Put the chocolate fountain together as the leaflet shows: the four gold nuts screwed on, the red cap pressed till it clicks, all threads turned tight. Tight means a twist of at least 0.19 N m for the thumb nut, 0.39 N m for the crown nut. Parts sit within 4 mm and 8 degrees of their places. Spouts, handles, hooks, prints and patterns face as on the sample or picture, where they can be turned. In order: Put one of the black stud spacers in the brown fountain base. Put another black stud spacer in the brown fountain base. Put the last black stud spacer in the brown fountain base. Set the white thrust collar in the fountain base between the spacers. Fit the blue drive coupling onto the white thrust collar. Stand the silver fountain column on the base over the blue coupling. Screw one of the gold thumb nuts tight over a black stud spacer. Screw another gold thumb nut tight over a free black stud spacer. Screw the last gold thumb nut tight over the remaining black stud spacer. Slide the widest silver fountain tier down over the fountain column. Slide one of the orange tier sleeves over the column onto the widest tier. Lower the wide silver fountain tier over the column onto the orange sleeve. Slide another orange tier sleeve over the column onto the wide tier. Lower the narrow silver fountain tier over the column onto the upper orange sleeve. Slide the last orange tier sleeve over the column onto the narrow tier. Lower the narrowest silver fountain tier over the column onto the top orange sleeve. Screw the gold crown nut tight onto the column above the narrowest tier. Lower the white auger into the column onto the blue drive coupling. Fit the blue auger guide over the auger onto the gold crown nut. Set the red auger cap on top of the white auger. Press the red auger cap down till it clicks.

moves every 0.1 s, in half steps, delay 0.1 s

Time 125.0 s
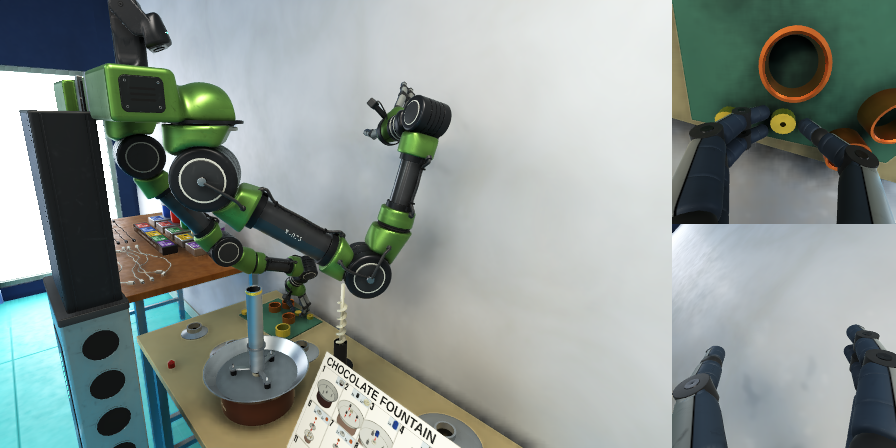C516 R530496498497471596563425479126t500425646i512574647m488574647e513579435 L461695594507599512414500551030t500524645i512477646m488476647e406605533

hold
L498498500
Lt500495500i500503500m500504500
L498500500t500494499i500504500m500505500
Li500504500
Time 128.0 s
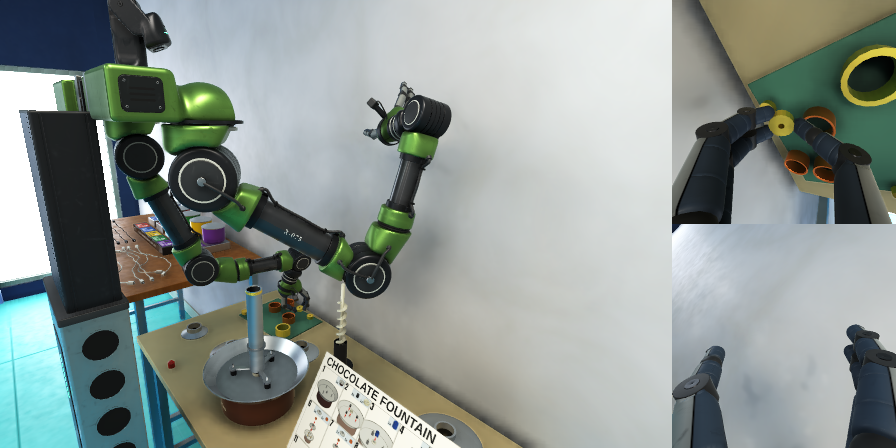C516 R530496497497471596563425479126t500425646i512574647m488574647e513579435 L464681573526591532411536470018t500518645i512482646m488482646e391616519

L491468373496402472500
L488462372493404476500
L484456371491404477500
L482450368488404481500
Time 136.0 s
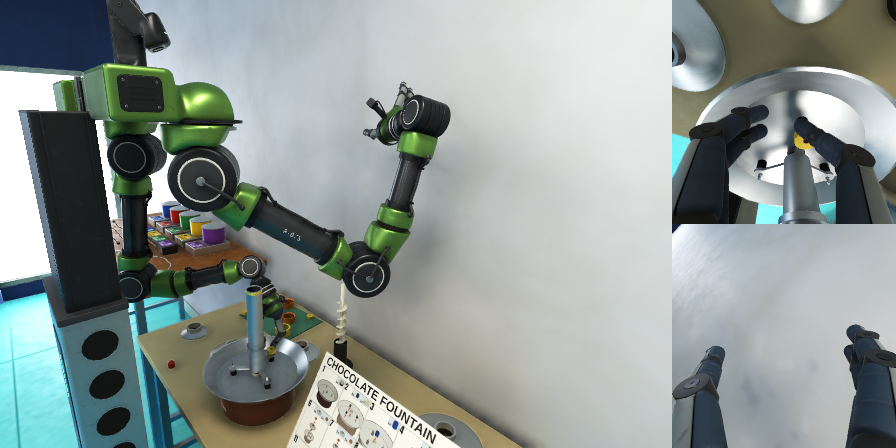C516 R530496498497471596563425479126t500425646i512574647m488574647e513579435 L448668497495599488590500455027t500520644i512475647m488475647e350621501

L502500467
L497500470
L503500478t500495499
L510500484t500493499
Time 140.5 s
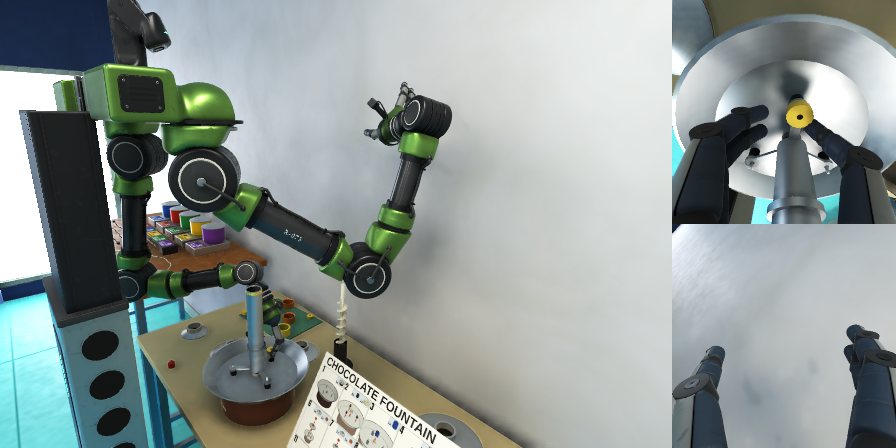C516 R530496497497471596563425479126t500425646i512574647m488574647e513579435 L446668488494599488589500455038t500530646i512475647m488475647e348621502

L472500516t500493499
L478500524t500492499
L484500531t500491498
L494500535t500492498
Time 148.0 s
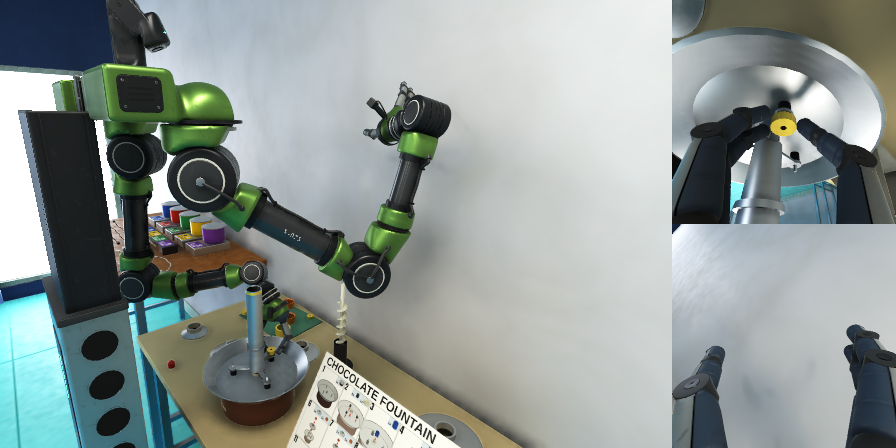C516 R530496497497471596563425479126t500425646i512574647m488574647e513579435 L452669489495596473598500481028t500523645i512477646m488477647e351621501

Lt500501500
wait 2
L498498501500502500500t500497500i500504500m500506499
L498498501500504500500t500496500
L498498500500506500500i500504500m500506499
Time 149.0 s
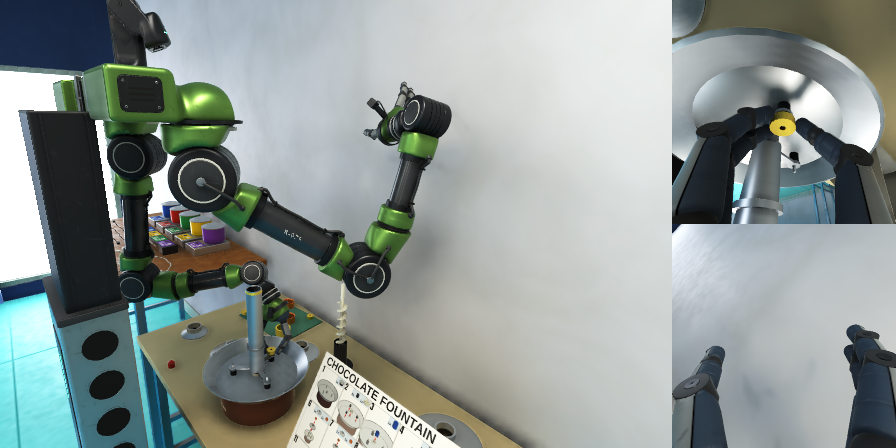C516 R530496497497471596563425479126t500425646i512574647m488574647e513579435 L452669489495596473598500482021t500520645i512482647m488482647e351621501

L500500498500570500500t500475489i500518492m500520492
L501498496500606500500t500477490i500516493m500518493
L501498496500632500500i500516494
L501498496500650500500t500476489i500519492m500517493
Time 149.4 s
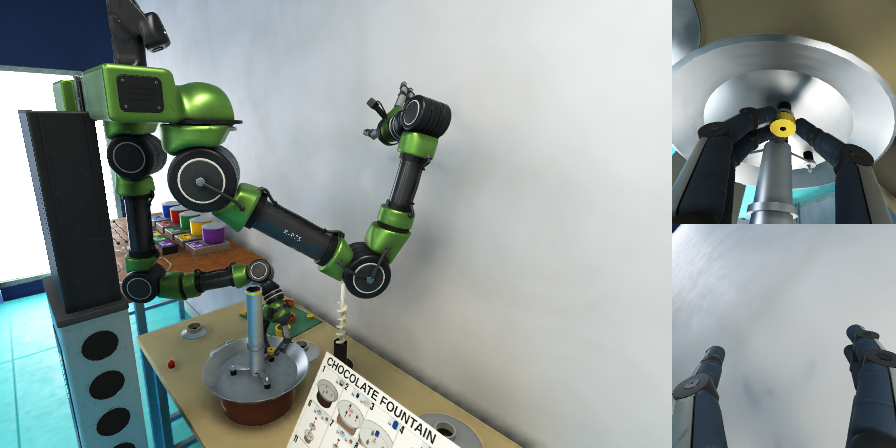C516 R530496497497471596563425479126t500425646i512574647m488574647e513579435 L452669489487596477589501454017t500518644i512484646m488485646e358622501

L499498496498654500500t500473486i500522490m500520491
L499498496498646500500t500471484i500525488m500522490
L497496495498628501500t500469483i500526487m500523489
L502496499498590501500t500470484i500528487m500519491
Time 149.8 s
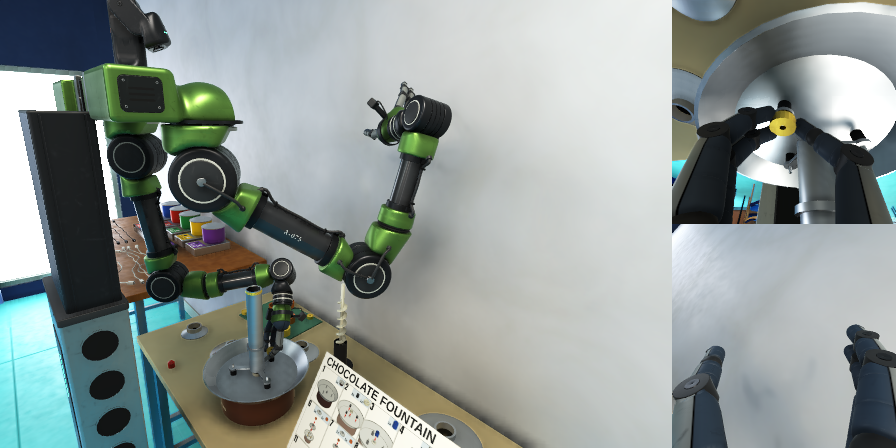C516 R530496497497471596563425479126t500425646i512574647m488574647e513579435 L451670489474596493530501405015t500517643i512482646m488488645e374621503

Li500530486
Lt500472485i500532485m500514492
hold
hold
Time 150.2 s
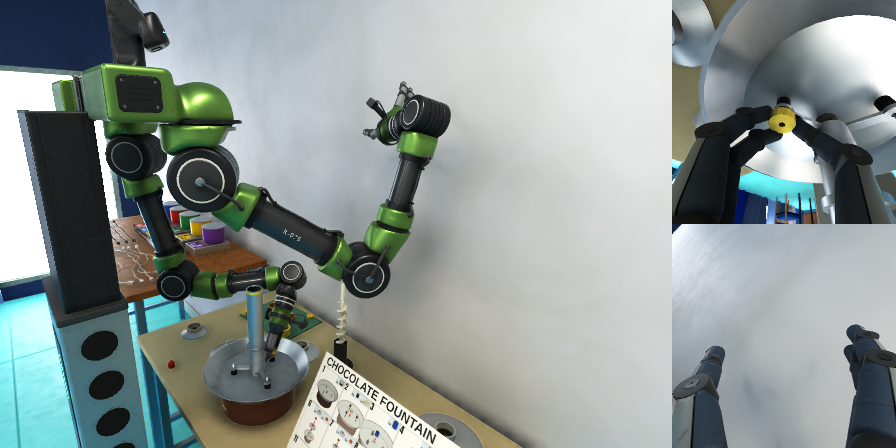C516 R530496497497471596563425479126t500425646i512574647m488574647e513579435 L451669488472596502494501400012t500515643i512480646m488492644e381620502

Lm500512493
hold
hold
hold
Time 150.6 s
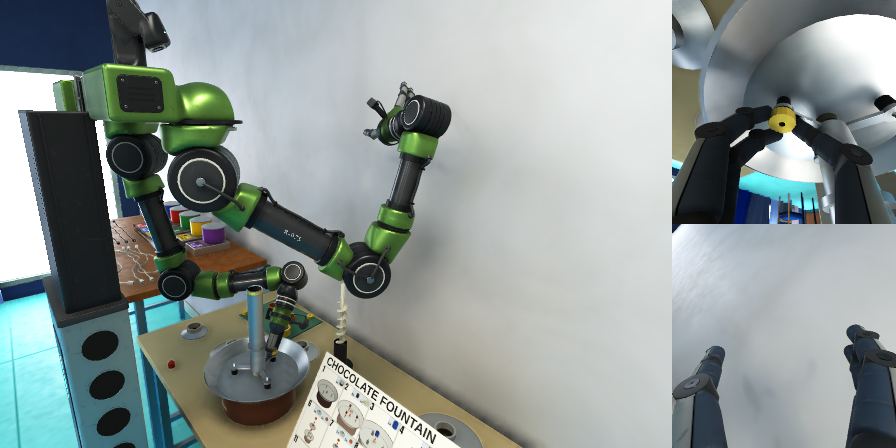C516 R530496497497471596563425479126t500425646i512574647m488574647e513579435 L451669488472596503492500400012t500515643i512480646m488492644e382620502

L502496500500496498500t500475487i500530486m500510495
L500496500500486498500t500488495i500514495m500505498
L501496502500456492500t500501500i500500501m500499500
L501496502502422484500t500502500i500498500m500499500
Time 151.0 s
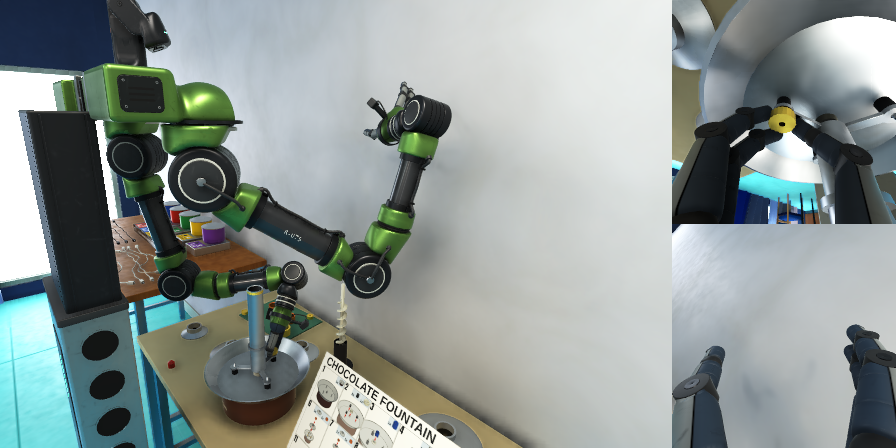C516 R530496497497471596563425479126t500425646i512574647m488574647e513579435 L452669488473596502493501400012t500516643i512480646m488492644e381620502

L503498503505392479500t500503500i500497500m500498499
L503498503508374477500m500498499
L503498505509366481500
L501496504505366489500i500500499m500501499
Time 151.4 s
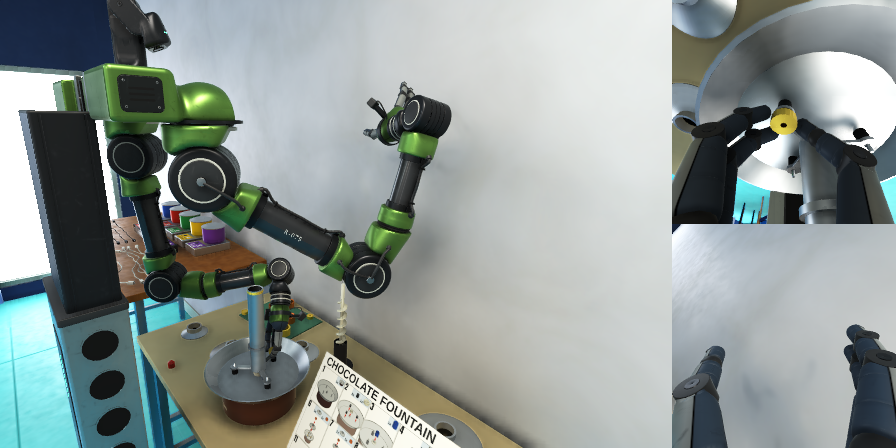C516 R530496497497471596563425479126t500425646i512574647m488574647e513579435 L452669489482598494540502408021t500520643i512477647m488487645e369621502

L499496504502368492500i500501500
L498496501499378496500t500498499m500503499
L500498502499412496500m500504499
L500498500499450496500t500497499
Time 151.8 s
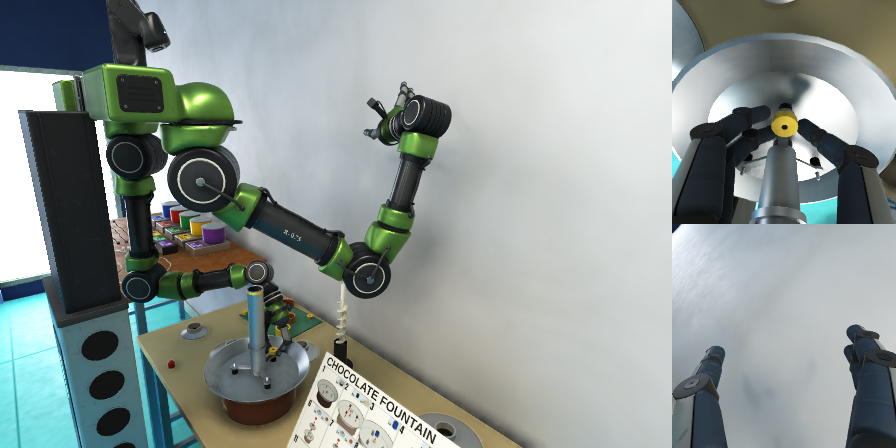C516 R530496497497471596563425479126t500425646i512574647m488574647e513579435 L453669489493599488590501457023t500522644i512477646m488485645e355621502

L500498500t500497499m500505498
Lt500497499m500506498
Lt500497499m500507497
Lt500496499m500508497
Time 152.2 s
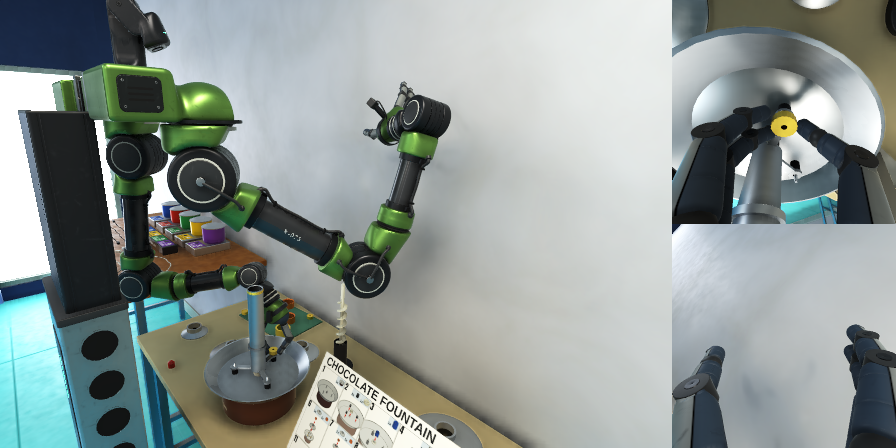C516 R530496498497471596563425479126t500425646i512574647m488574647e513579435 L453669489497599487597500477023t500521643i512478647m488484645e351621502

Lt500504502i500504500m500499501
L498498501500502500500t500505502i500505500m500498501
L498498501500504500500i500505500m500497501
L498498501500506500500i500505500
L498500500500506500500i500505500
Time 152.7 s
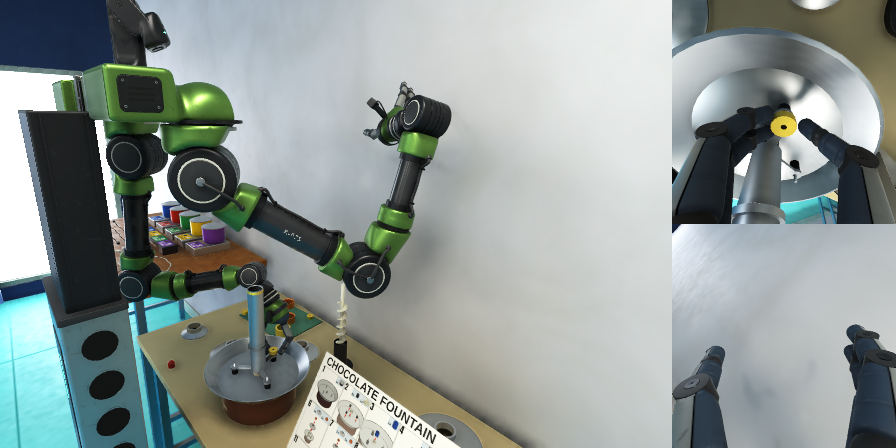C516 R530496497497471596563425479126t500425646i512574647m488574647e513579435 L453669489497599487597499477025t500525645i512482647m488482646e351621502

L498500500500506500500i500505500
L498500500500510500500t500494499i500505498m500504499
L498498500500530500500t500481493i500515494m500514495
L498500500500556500500t500470486i500524488m500523490
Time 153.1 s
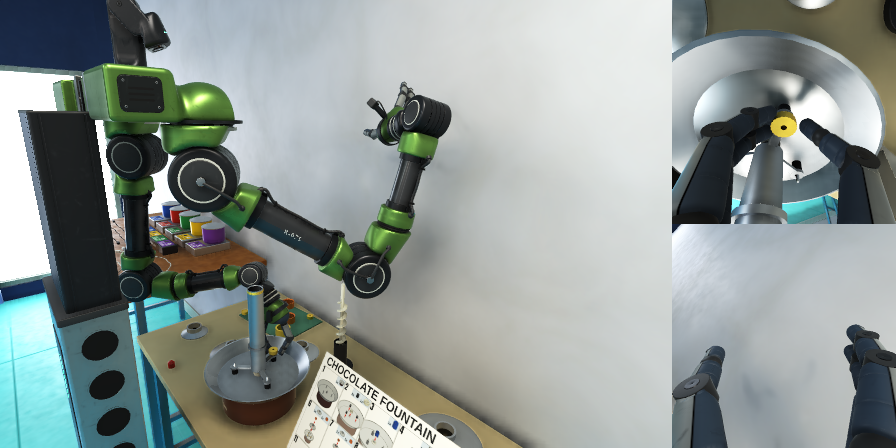C516 R530496497497471596563425479126t500425646i512574647m488574647e513579435 L453669489497599487596500474025t500525645i512484647m488482646e352621502

L500498498500582500500t500470484i500525487m500523489
L500498498500602500500t500473487i500524488m500521491
L499498498500616500500t500471486i500527487m500522490
L499498498500620500500
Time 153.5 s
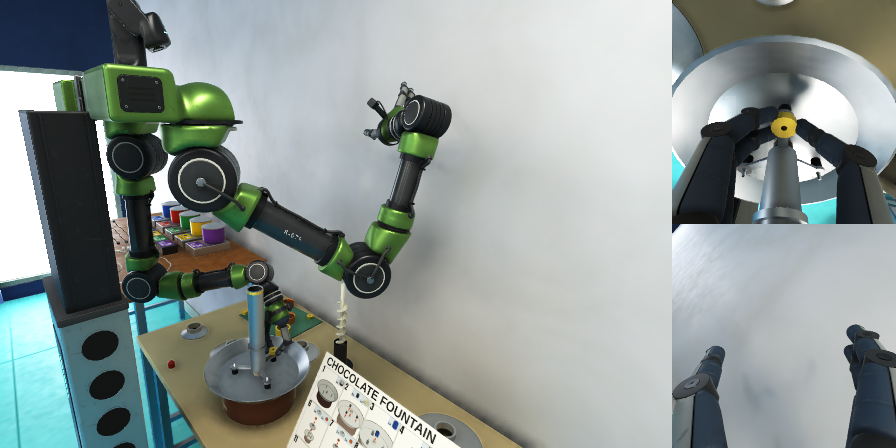C516 R530496497497471596563425479126t500425646i512574647m488574647e513579435 L453669489492599490581501442016t500519643i512485646m488486645e357622502

L500496500498614500500i500528486
L502496500498598500500i500530485m500517491
L505496503498568500500i500532484m500514493
Lt500473486i500533483m500510494
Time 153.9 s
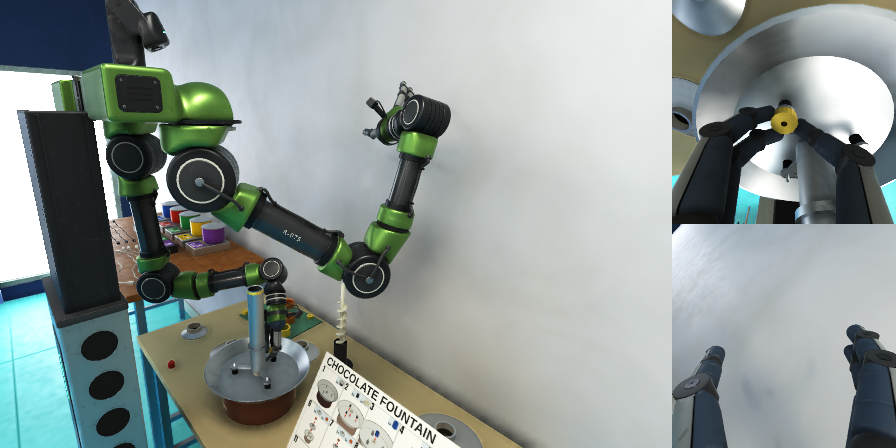C516 R529495497497471596563425479126t500425646i512574647m488574647e513579435 L452669488487599496534501406012t500518643i512483647m488494643e367622502

L507496504499518498500
Lm500508496
hold
hold
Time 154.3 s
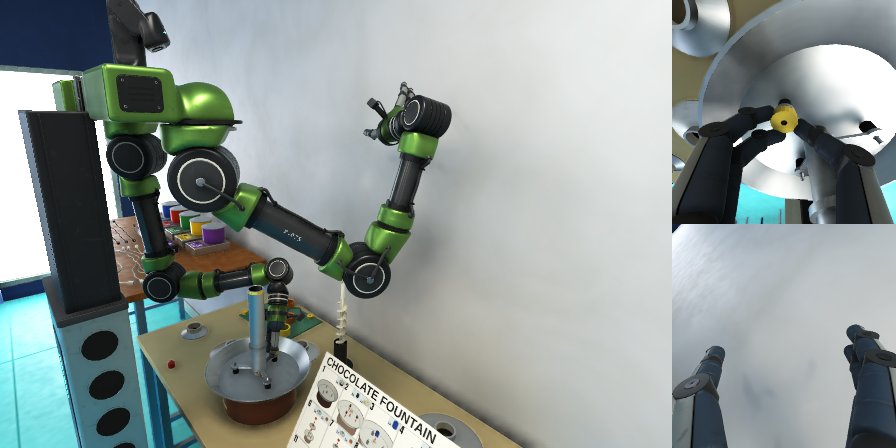C516 R530496497497471596563425479126t500425646i512574647m488574647e513579435 L452669489486599498518500402011t500518643i512482647m488496642e371621502

Li500534482m500506497
L501496502500500500500
hold
L501498502500518500500
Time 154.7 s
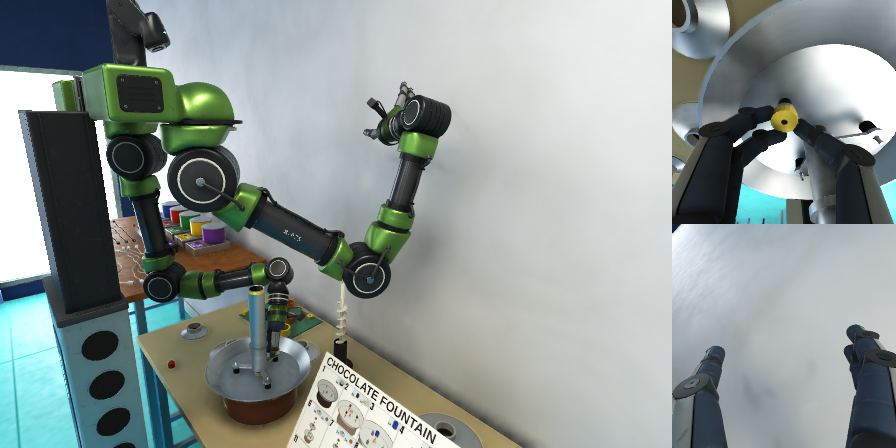C516 R530496497497471596563425479126t500425646i512574647m488574647e513579435 L453669489487599498518500402011t500518643i512482647m488497642e371621502

L501498502500542500500
L501498502500548500500i500535481m500504498
Lt500473486i500537480
Lt500475487i500536481m500509494
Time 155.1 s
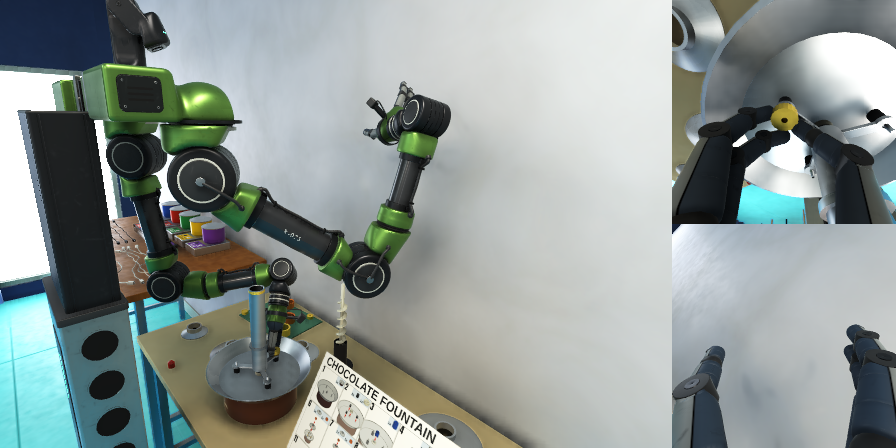C516 R530496497497471596563425479126t500425646i512574647m488574647e513579435 L452669489486599501500501400007t500516642i512482647m488500640e374621502

L502498500
hold
Lm500502499
hold
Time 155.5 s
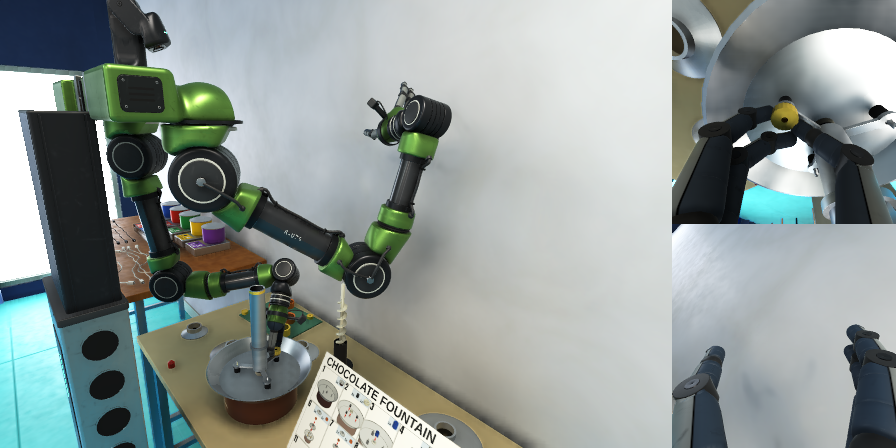C516 R530496497497471596563425479126t500425646i512574647m488574647e513579435 L453669489486599501496501400004t500516642i512482647m488507636e375621502

Lt500477489i500531484m500501500
Lt500489496i500516495m500501500
L498500501t500501500i500500501m500500499
Lt500502500i500499500m500498500
Lt500503500i500497500m500497500
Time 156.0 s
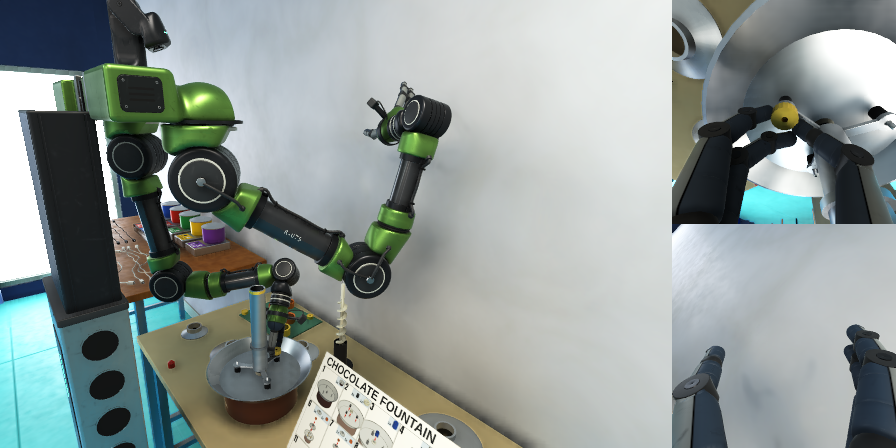C516 R530496497497471596563425479126t500425646i512574647m488574647e513579435 L453669489486599501496501400006t500518643i512481648m488507636e375621502

L496498501t500503500i500496499m500495501
L496496501
L496486499t500502500
L496476499i500499500
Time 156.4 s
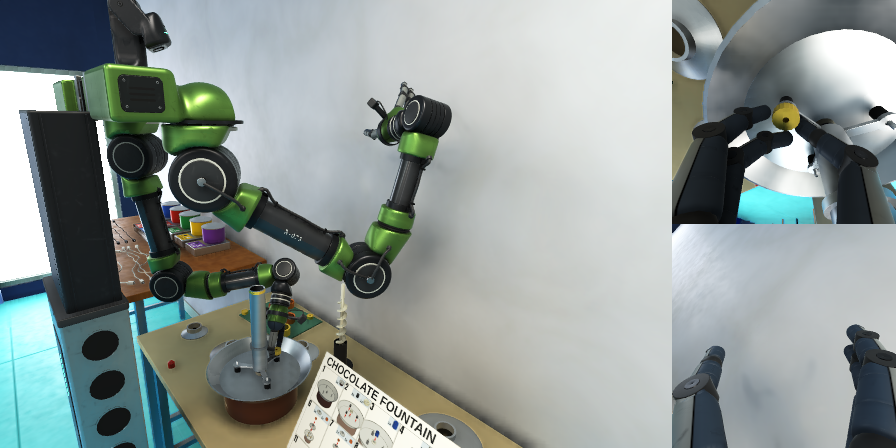C516 R530496498497471596563425479126t500425646i512574647m488574647e513579435 L453669489486599501496500400013t500521643i512477647m488502637e375621502

L496466499
L496462499
L494466499t500502500
hold
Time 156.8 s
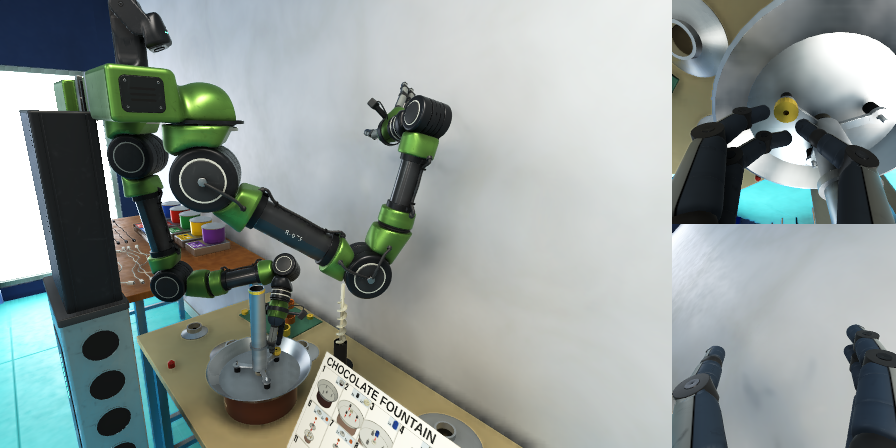C516 R530496497497471596563425479126t500425646i512574647m488574647e513579435 L453665489486599501496501400014t500521643i512477647m488502637e376621502

hold
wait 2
Lt500500499
Lt500501500i500499500m500497501
L503496505500496498500t500509501i500496500m500481506
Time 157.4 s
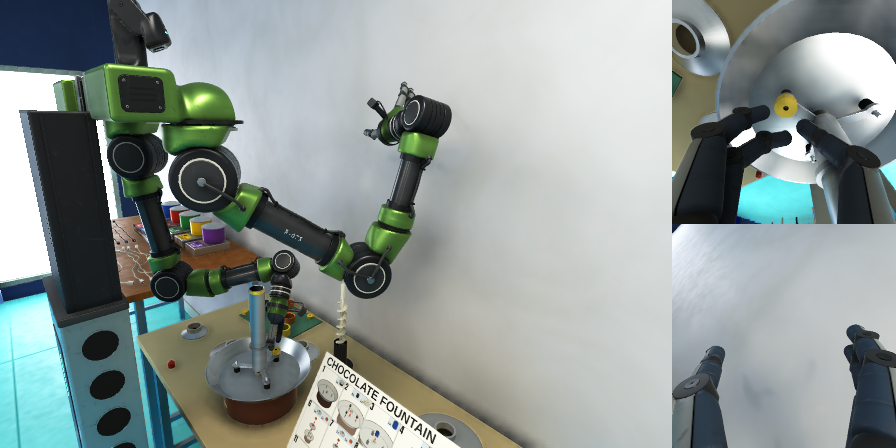C516 R530496497497471596563425479126t500425646i512574647m488574647e513579435 L453663489486599501496500400015t500522643i512477647m488502637e376621502

L513494513500490498500t500512503m500477508
L532490528499478496500t500514503m500478508
L549490545499466496500t500505502m500485505
L560490558499456494500t500497501
